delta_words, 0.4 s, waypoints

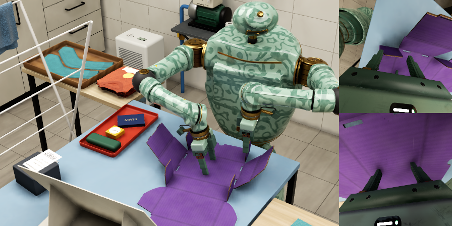R 113 1169 1482, 24 97 -9, 36 0 93, 79. L 254 1103 1511, -1 100 1, -36 1 -93, 65. Base. Camera 1186, -1 54 84, 100 2 0

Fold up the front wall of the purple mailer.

R right 1 down 7 tipaway 0 open 1 L left 19 up 6 near 43 tipnear 1 close 1 B500500500
